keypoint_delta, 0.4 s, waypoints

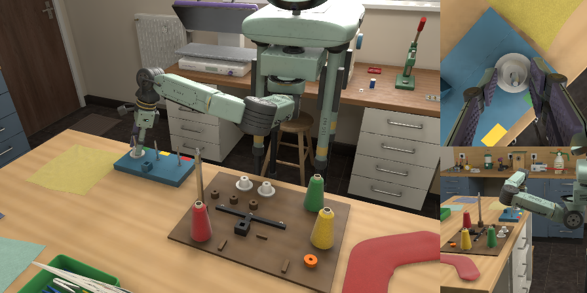R -302 620 1008, -30 95 -9, -30 0 95, 39. Base. Camera 1576, -2 53 85, 100 3 0

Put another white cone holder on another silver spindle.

R501442500501499499500499499 B500501500
